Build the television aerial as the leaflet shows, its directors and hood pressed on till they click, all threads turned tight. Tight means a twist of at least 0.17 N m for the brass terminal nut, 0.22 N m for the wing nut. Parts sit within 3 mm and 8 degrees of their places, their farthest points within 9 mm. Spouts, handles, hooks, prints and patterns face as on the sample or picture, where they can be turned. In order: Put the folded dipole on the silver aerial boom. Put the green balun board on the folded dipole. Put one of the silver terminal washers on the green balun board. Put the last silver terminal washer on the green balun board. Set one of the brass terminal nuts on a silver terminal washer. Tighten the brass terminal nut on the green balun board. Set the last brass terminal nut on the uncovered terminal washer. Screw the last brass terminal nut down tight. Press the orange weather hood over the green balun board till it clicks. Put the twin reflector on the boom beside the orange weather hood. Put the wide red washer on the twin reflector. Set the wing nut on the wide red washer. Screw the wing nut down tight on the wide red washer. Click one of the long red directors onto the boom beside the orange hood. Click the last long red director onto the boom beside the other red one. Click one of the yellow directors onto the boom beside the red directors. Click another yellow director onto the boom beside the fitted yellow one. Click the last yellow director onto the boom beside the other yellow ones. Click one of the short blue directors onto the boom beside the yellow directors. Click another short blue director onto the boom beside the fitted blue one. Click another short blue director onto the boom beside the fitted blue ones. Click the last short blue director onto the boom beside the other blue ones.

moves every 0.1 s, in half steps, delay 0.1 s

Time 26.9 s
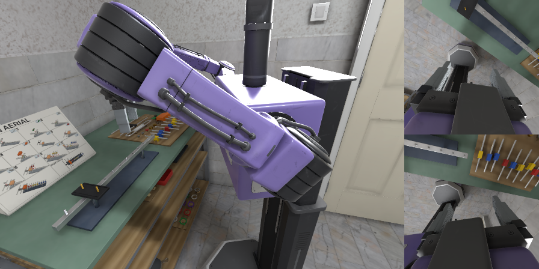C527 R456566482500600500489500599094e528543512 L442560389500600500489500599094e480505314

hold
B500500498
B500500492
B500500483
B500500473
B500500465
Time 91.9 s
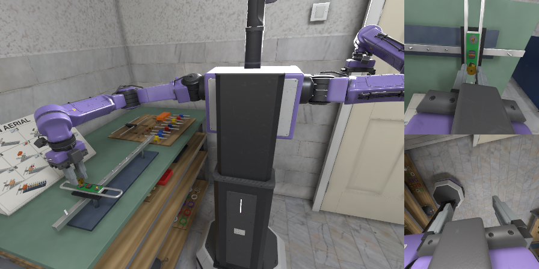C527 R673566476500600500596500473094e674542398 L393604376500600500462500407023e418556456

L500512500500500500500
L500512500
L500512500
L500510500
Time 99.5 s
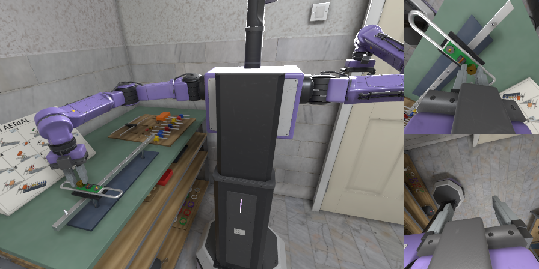C527 R673566476500600500596500473094e674543398 L393606376500600500402500479023e417553456

L500500500500658500500e501508498
L500500500500656500500
L500500500500656500500
L500500500500658500500
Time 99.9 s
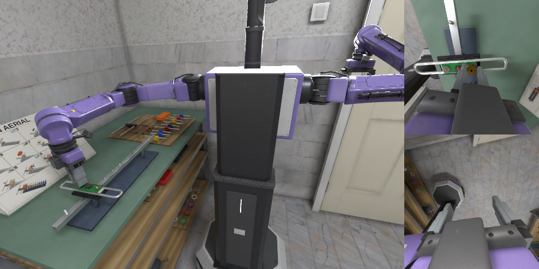C527 R673566476500600500596500473094e674543398 L393606376500600500419500558023e417553457

L500500500500658500500e501510498
L499500502500658500500
L499500502500658500500
L499500502500658500500
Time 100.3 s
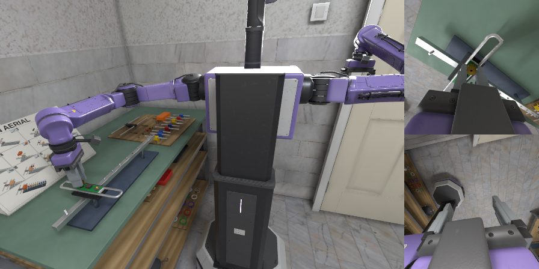C527 R673566476500600500596500473094e674543398 L393606376500600500489500599023e417554457

L500500500500658500500
L500500500500656500500e502510501
L500500500500656500500
L500500500500650500500
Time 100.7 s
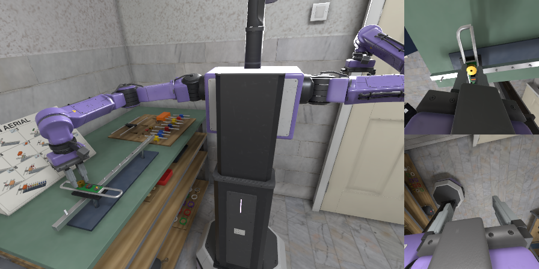C527 R673566476500600500596500473094e674543398 L393606376500600500566500575023e417555457

L500500500500620500500
L500500500500582500510
L500500500500544500500
hold
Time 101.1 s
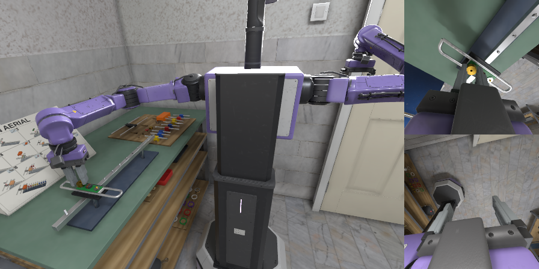C527 R673566476500600500596500473094e674543398 L393606376500600500599500515032e418556457

hold
hold
hold
L500500500500454500500
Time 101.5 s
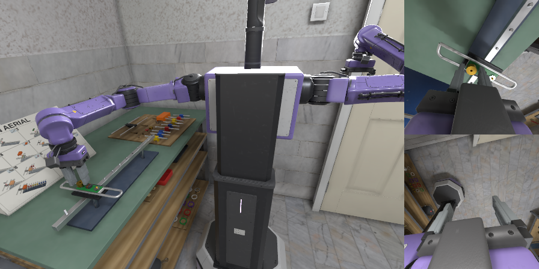C527 R673566476500600500596500473094e674543398 L393606376500600500600500507033e418556456

L500500500500408500500e501502503
L500500500500368500500
L502500501500352500500
L502500501500346500500
